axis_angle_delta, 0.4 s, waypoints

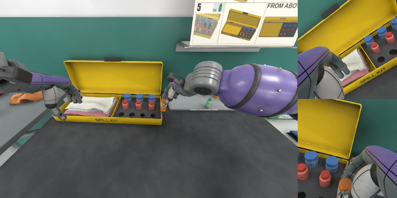R 555 -76 121, 7 39 -92, 99 -15 2, 21, tips 15 28 125, 24 64 125, 7 64 126, -10 43 56. L 434 252 193, 0 0 -100, -100 1 0, 60, tips 15 -9 124, 21 -84 125, 4 -84 125, -13 -85 121. Base. Head 0 38. Camera 197 0 412, 79 0 -62, 0 -100 0

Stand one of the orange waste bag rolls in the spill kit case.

right position: -0.5 6.7 0.1; rotation: 0.01 0.00 1.00 13.2; gripper: 0.6; thumb: 0.1 1.2 -0.3; index: -0.1 -0.5 -0.1; middle: 0.0 -0.7 -0.2; ring: 0.0 0.0 0.0
left position: 0.0 0.0 0.0; gripper: 6.0; thumb: 0.0 0.0 0.0; index: 0.0 0.0 0.0; middle: 0.0 0.0 0.0; ring: 0.0 0.0 0.0
